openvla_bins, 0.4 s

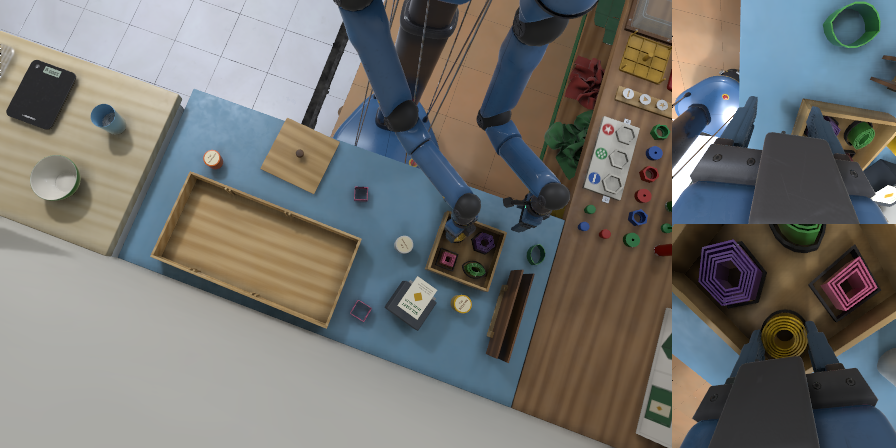R 408 28 1346, 16 35 92, -77 62 -10, 57. L 596 -20 1303, 3 24 97, -33 92 -22, 70. Base. Camera 1371, 0 -15 -99

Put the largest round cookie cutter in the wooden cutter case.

128 128 128 128 128 128 196 128 128 128 128 128 128 189 128 128 128
